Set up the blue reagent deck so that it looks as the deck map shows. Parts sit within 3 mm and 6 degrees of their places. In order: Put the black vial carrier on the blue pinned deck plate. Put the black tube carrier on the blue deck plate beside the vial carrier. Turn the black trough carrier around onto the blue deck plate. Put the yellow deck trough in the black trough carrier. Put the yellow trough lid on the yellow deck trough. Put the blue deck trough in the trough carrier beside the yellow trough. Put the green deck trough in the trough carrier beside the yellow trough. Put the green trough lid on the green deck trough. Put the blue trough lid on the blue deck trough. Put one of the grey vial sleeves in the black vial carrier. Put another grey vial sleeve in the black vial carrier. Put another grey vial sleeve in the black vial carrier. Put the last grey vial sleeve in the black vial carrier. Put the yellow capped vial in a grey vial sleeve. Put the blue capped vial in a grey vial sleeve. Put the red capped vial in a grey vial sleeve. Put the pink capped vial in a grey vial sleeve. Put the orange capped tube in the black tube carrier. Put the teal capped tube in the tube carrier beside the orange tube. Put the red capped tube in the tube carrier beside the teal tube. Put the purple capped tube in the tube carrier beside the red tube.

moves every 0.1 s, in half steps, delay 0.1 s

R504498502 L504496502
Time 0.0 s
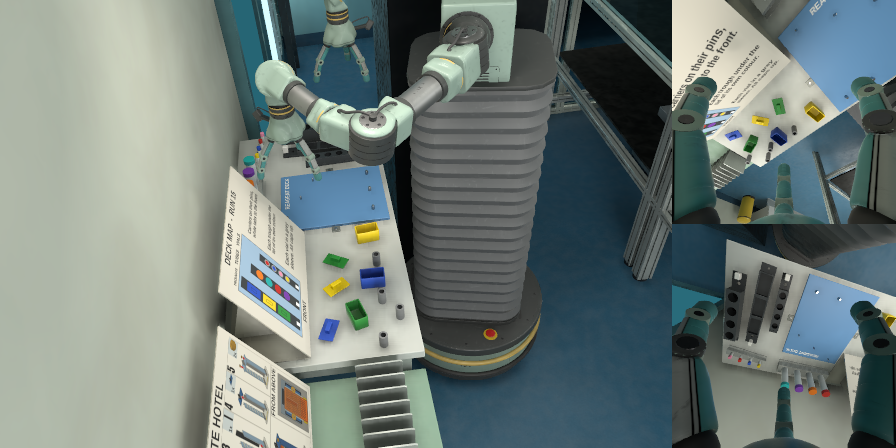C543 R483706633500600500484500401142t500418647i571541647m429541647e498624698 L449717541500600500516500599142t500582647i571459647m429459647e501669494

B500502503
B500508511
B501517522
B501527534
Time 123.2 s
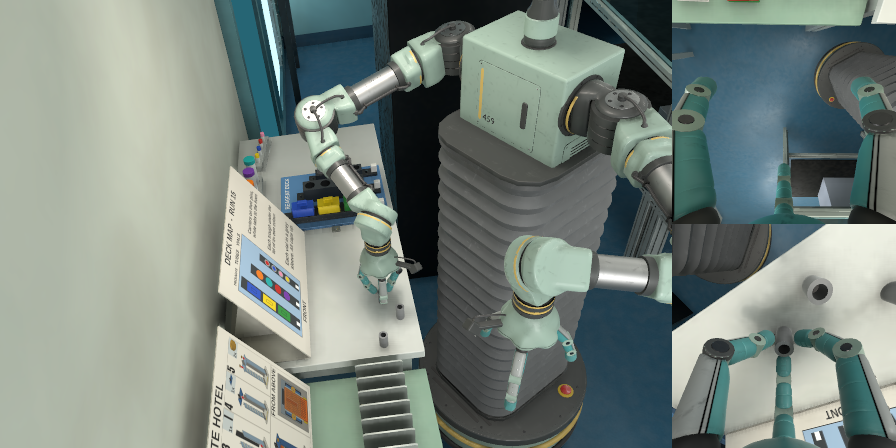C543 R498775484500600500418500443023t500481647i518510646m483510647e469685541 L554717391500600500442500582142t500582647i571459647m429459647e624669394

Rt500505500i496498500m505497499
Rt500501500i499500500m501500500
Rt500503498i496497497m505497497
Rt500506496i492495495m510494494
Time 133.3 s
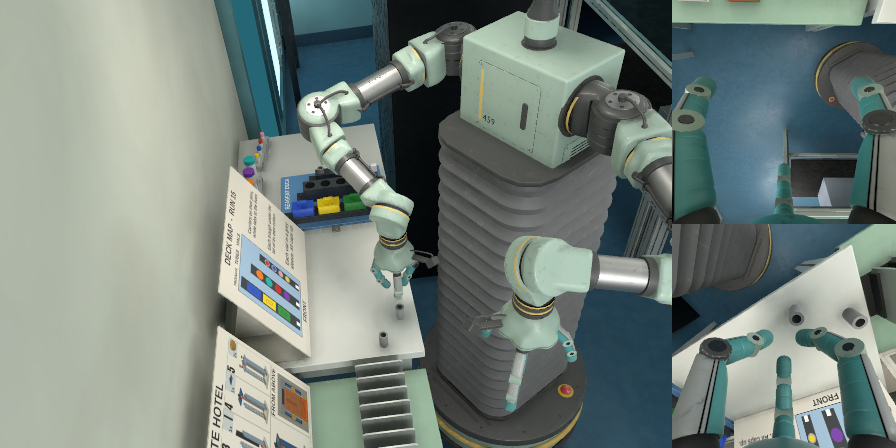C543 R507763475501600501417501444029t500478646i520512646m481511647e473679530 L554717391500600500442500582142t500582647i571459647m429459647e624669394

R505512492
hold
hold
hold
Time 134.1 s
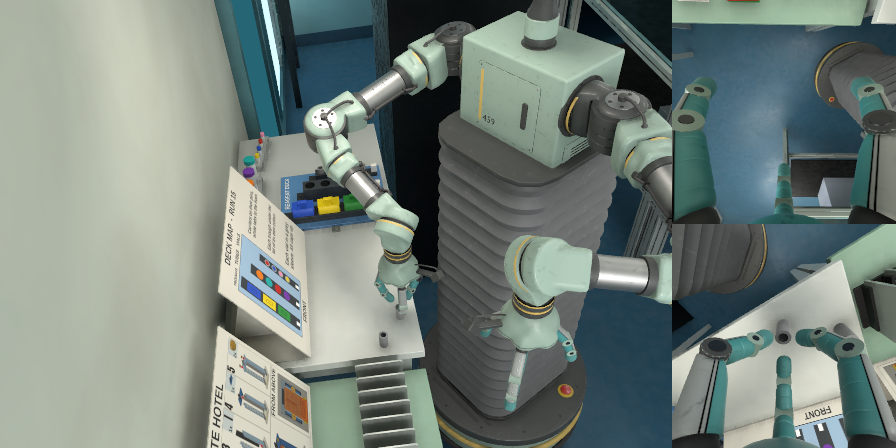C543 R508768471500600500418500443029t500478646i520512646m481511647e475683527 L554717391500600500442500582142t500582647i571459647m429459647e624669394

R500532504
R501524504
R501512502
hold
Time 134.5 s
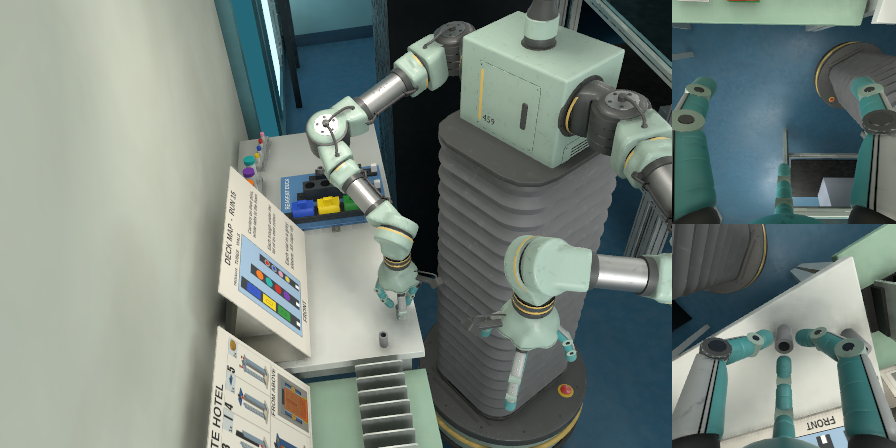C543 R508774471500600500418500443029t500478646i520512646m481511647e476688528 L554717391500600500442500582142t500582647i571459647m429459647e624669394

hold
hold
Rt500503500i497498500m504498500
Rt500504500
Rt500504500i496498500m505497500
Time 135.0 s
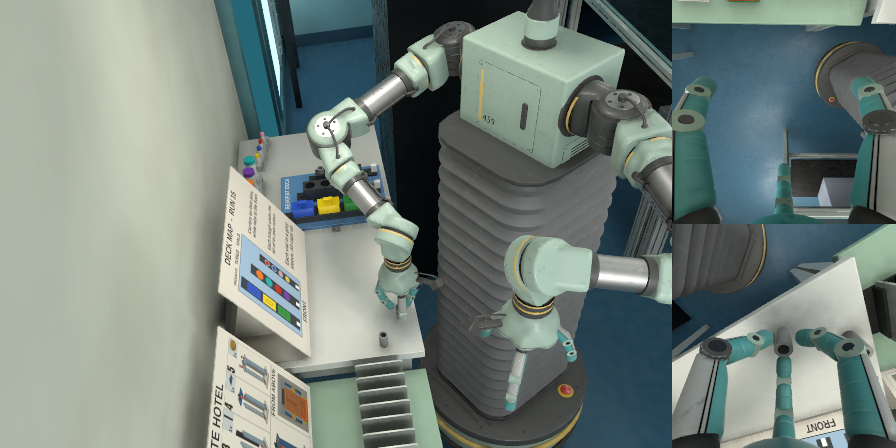C543 R508775471500600500418500443027t500479646i519511646m481511647e476688528 L554717391500600500442500582142t500582647i571459647m429459647e624669394

R501496502t500504500i496498500m505497500
Rt500504500i496498500m505497500
Rt500504500i496498500m505497499
R501496504t500502499i497498498m504498498
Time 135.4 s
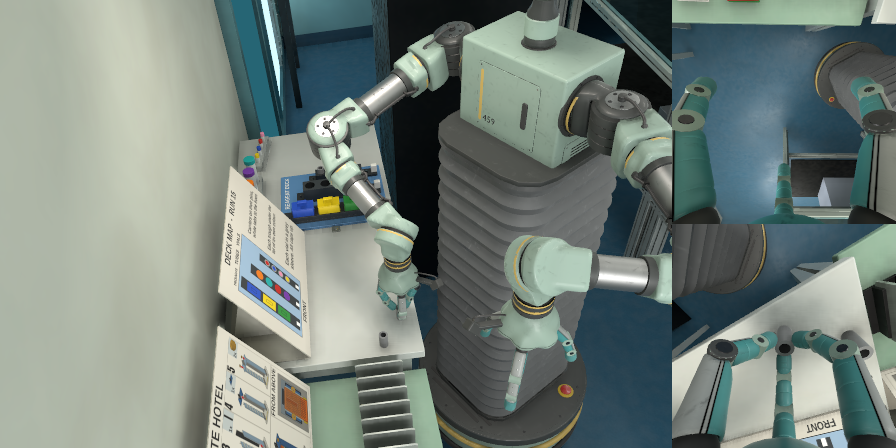C543 R508775471500600500418500443018t500483647i515509647m486508647e476688528 L554717391500600500442500582142t500582647i571459647m429459647e624669394

Rt500505497i493496496m508496495
Ri492495495m509495495
Rm508496496
Ri492496496m507496496
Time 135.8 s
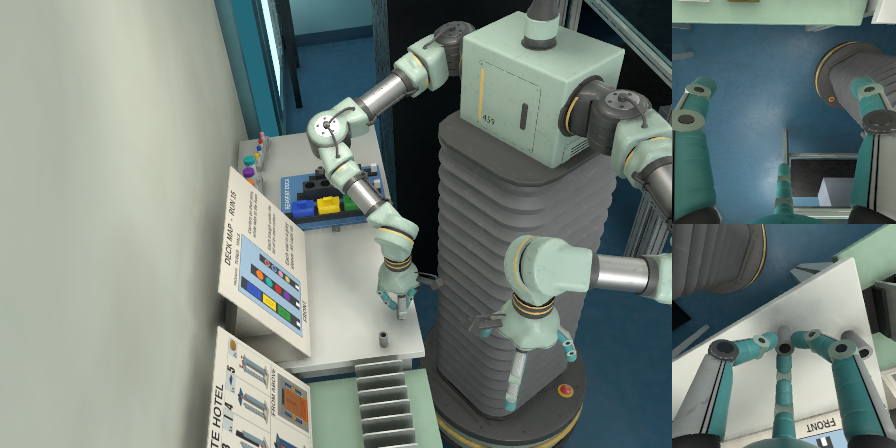C543 R508774471500600500418500443015t500484646i515508646m488507646e476688528 L554717391500600500442500582142t500582647i571459647m429459647e624669394

hold
hold
hold
hold
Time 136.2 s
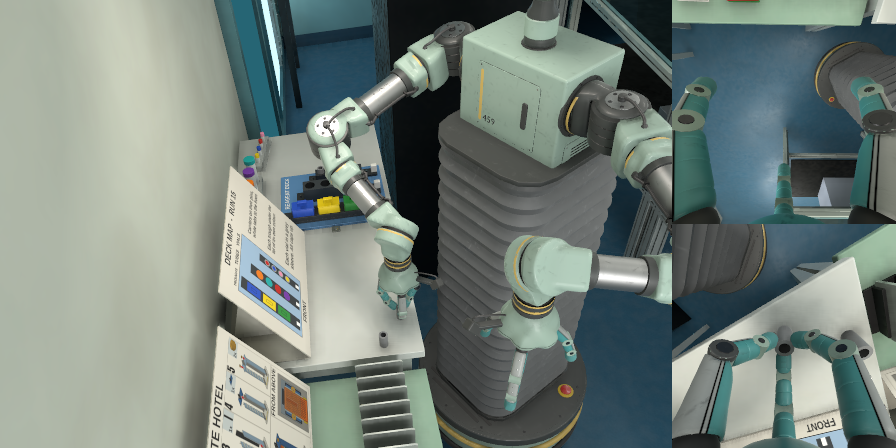C543 R508774471500600500418500443015t500484646i515508646m487507646e476688528 L554717391500600500442500582142t500582647i571459647m429459647e624669394

hold
R500496504
R500482504
R498464511
R492434529
R481412550e465438542
R472404573e455432567
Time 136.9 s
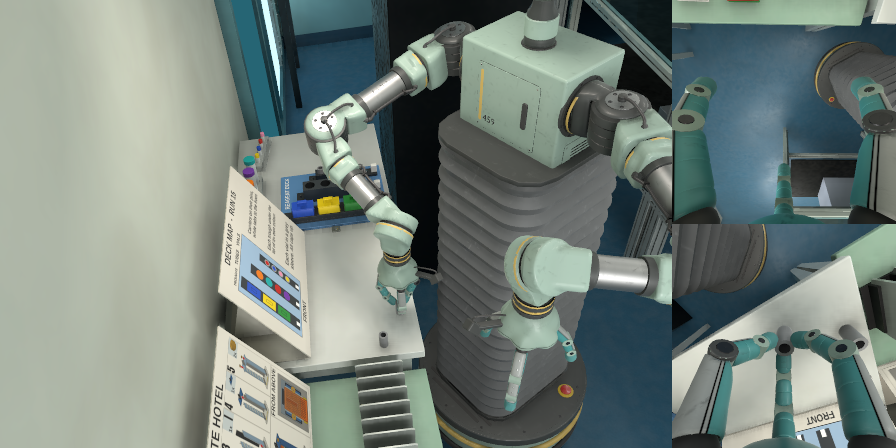C543 R507769472500600500418499443015t500484646i515508646m487507646e474684529 L554717391500600500442500582142t500582647i571459647m429459647e624669394

R466412590
R459432606
R455454616502502499500
R451476622502504499500
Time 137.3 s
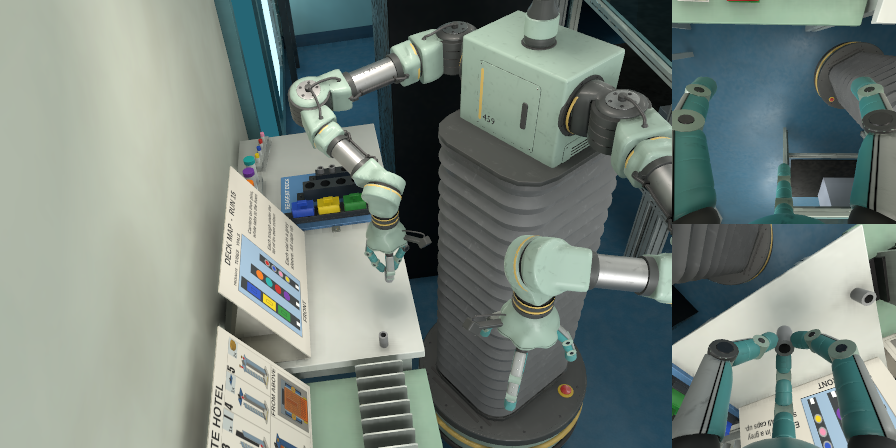C543 R502754487499600499418499443015t500484646i515508646m487507646e466672543 L554717391500600500442500582142t500582647i571459647m429459647e624669394

R451490624
R452496626502506499500
R455498627500506500500
R457498628500510500500
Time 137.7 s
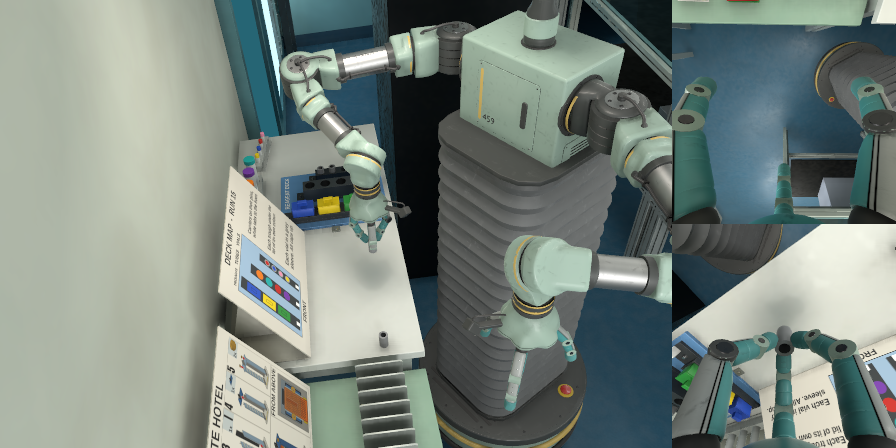C543 R493751508500600500417500445015t500484646i515508646m487507646e461669567 L554717391500600500442500582142t500582647i571459647m429459647e624669394

R460498629500510500500
R462498630502512499500
R465500631503512501500
R469500632503512501500
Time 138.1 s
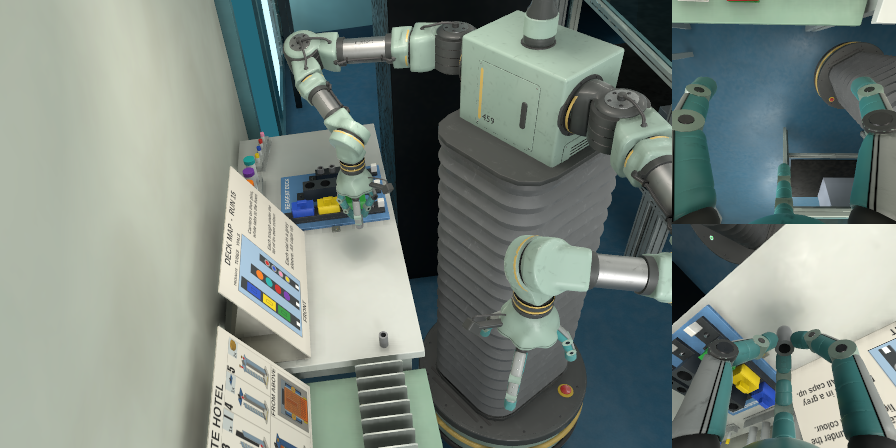C543 R486751531500600499413500450015t500484646i515508646m487507646e463668594 L554717391500600500442500582142t500582647i571459647m429459647e624669394

R471498631500512500500
R474498632500512500500
R476498632500514500500
R480498632503512501500
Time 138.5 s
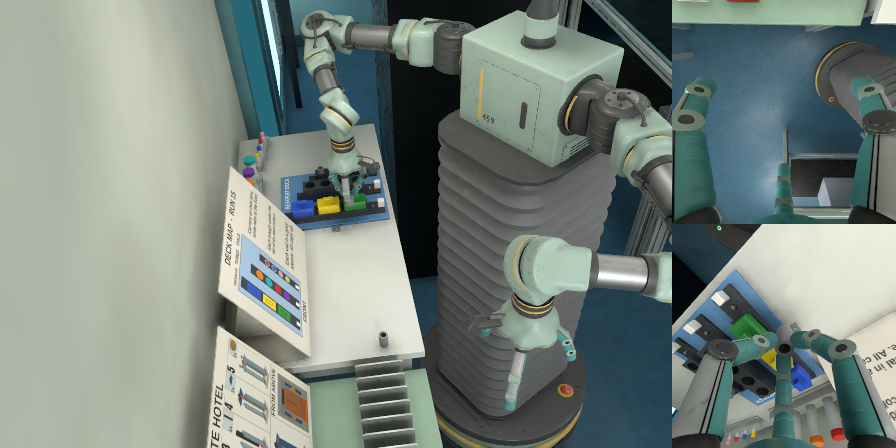C543 R480751554500600499410500457015t500484646i515508646m487507646e474668621 L554717391500600500442500582142t500582647i571459647m429459647e624669394

R485498632502512499500
R487498634502510499500
R489498633500510500500t500506497m507497497
R492500634501508502500
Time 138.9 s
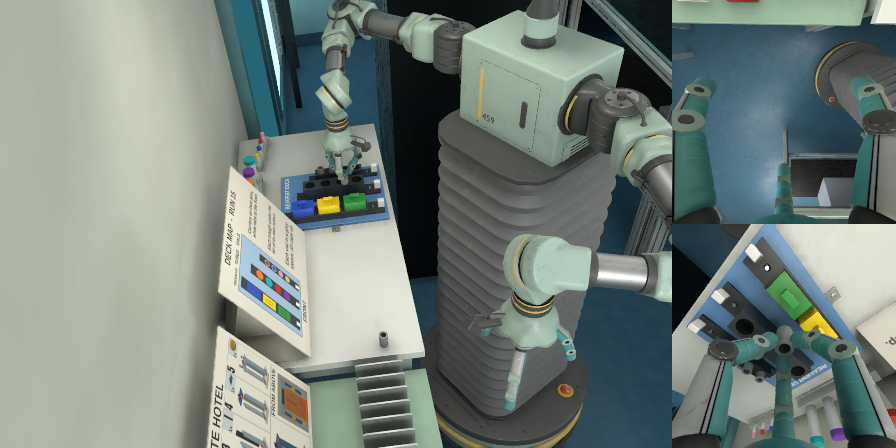C543 R477751577500600500407500463015t500484646i515508646m487507646e493669642 L554717391500600500442500582142t500582647i571459647m429459647e624669394

R495506631501506502500
R498528617e584504545
R501550596502504499500e556506528
R500558562e524510512
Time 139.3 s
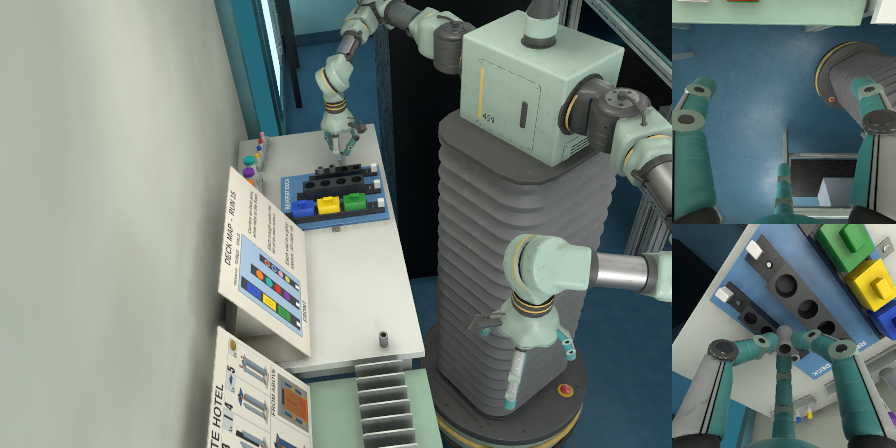C543 R476753601500600500406500467015t500485646i515508646m487507646e513668655 L554717391500600500442500582142t500582647i571459647m429459647e624669393

R500548534
R500528511
R503512503
hold
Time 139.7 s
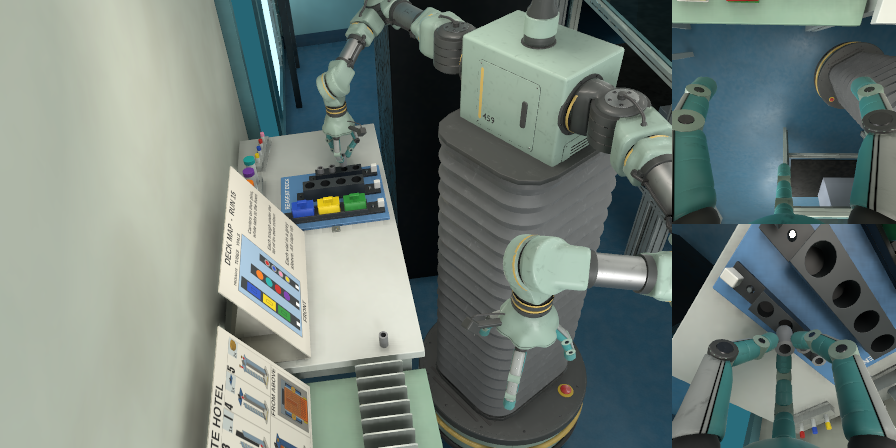C543 R476762609501600500405501468015t500485646i515508646m487507646e515670657 L554717391500600500442500582142t500582647i571459647m429459647e624669393

hold
hold
hold
hold
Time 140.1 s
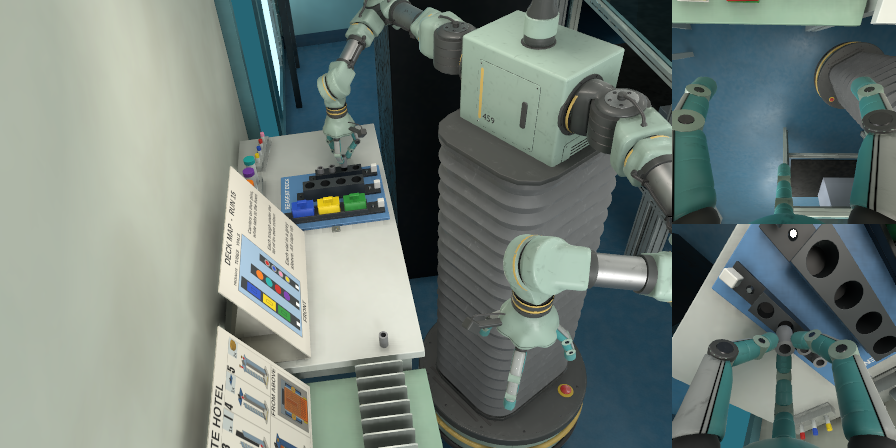C543 R476763609500600500405500468015t500485646i515508646m487507646e515670657 L554717391500600500442500582142t500582647i571459647m429459647e624669393

hold
R501498497
hold
hold
hold
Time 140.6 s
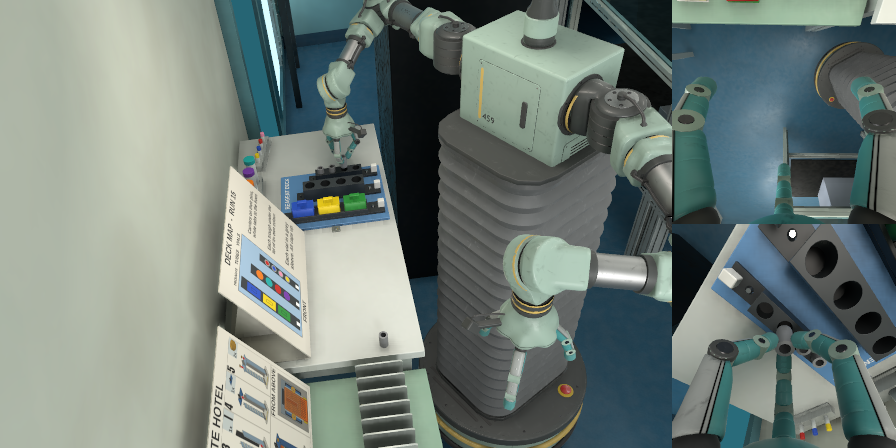C543 R476763609500600500405500468015t500485646i515508646m487507646e515670656 L554717391500600500442500582142t500582647i571459647m429459647e624669393

R503498501498500501500
R503500501496500501500
R504502500
R504506500496500501500
R503508501
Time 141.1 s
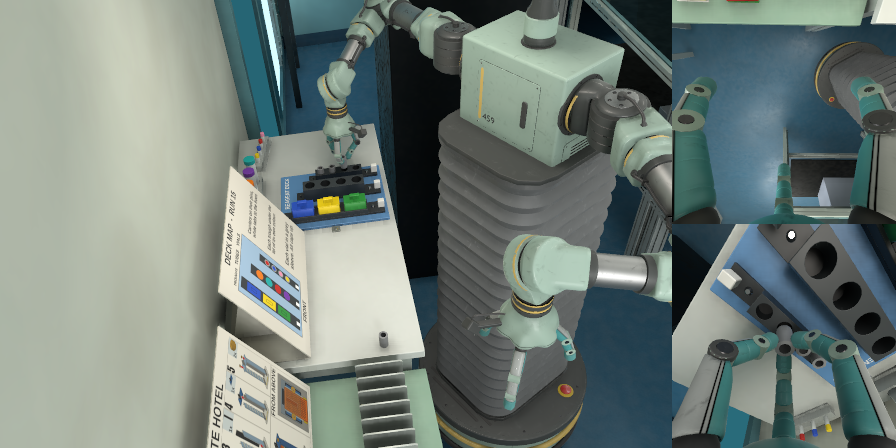C543 R476763608500600499405500468015t500485646i515508646m487507646e516670657 L554717391500600500442500582142t500582647i571459647m429459647e624669393

R503510501
R502510499
R503512501
R503512501
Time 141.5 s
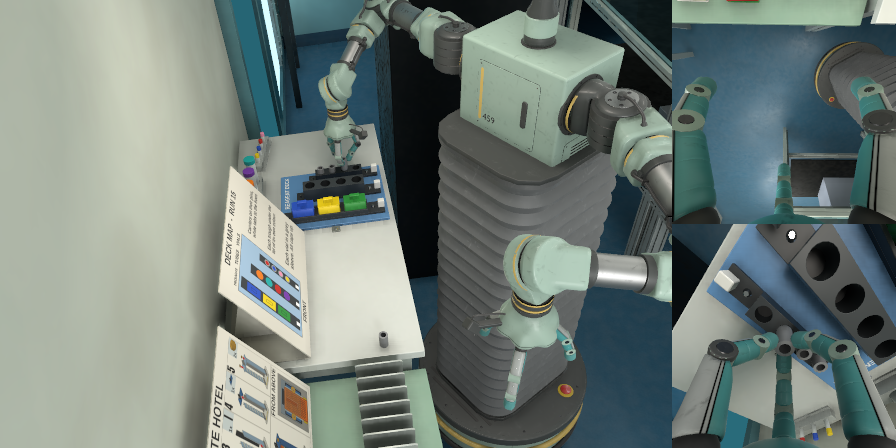C543 R476765608500600498405499468015t500485646i515508646m487507646e515670657 L554717391500600500442500582142t500582647i571459647m429459647e624669393

R503512501e482492492
R502510499
R502510499
R502510499
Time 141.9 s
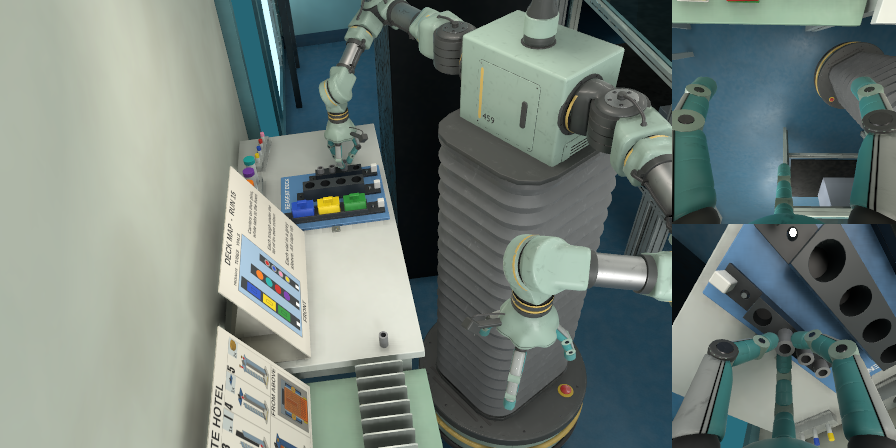C543 R476768608500600498405499468015t500485646i515509646m487507646e513669656 L554717391500600500442500582142t500582647i571459647m429459647e624669393

R503512501
R503510501
R503508501
hold
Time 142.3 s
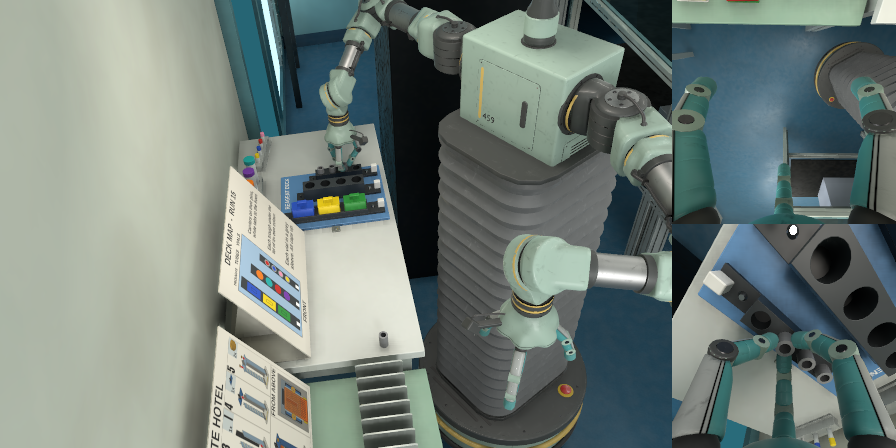C543 R476770608500600498405499468015t500485646i515509646m487507646e511669655 L554717391500600500442500582142t500582647i571459647m429459647e624669393

hold
hold
R503496501t500502499i496497498m504499498
Rt500499500i500499500m501500500
R502494499t500499500i501501500m499501500
